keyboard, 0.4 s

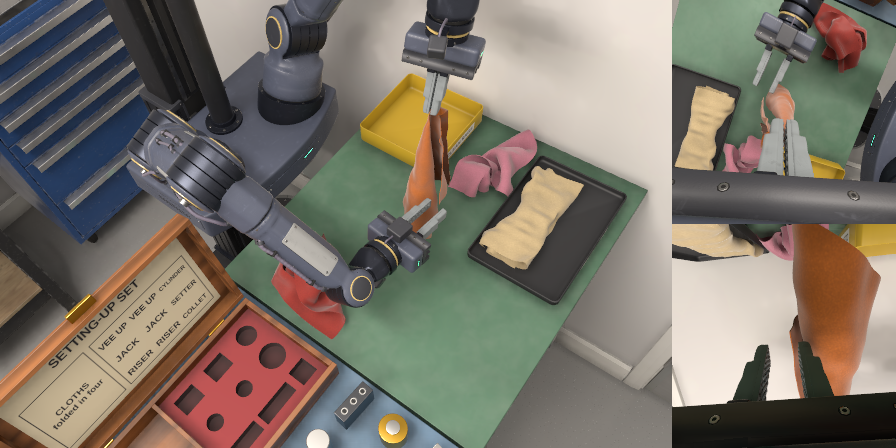R 83 938 641, 70 9 71, -71 -1 70, 26. L 80 713 692, -16 97 -20, -91 -7 41, 2. Camera 1091, -9 83 55, 99 10 0

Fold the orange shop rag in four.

R> d7 f1 w10 L> x2
